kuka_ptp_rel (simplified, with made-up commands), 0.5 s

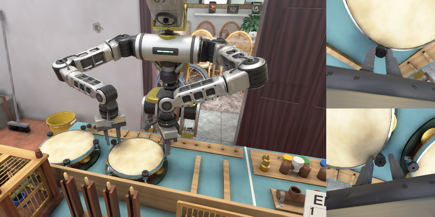R joints 74 41 -89 108 -105 85 -150, 404 -145 880, 0 0 -100, 61 -79 0, 33. L joints 91 27 -110 104 -94 71 -163, 402 78 880, 0 0 -100, -87 -49 0, 22. Torso joints 432. Base. Camera 998 214 1398, -85 -21 -48, -25 97 0

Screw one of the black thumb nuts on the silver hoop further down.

R: PTP_REL {A1 -0.05, A2 0.04, A3 0.06, A4 0.01, A5 -0.02, A6 -0.04, A7 -0.32}
R: GRIP(0.4)
L: GRIP(0.4)
